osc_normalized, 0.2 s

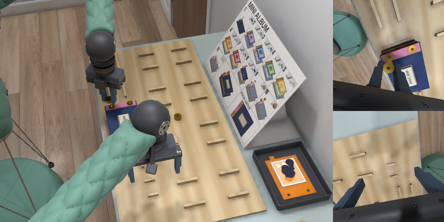R 503 -620 132, 0 0 -100, -99 17 0, 110. L 484 -270 98, 0 0 -100, 73 -68 0, 22. Camera 290 -1255 1065, 25 64 -72, 92 -39 -2

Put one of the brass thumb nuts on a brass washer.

[0.000, 0.000, 0.000, 0.000, 0.000, 0.000, -1.00, 0.022, 0.017, -0.072, 0.000, 0.006, 0.208, 1.00]
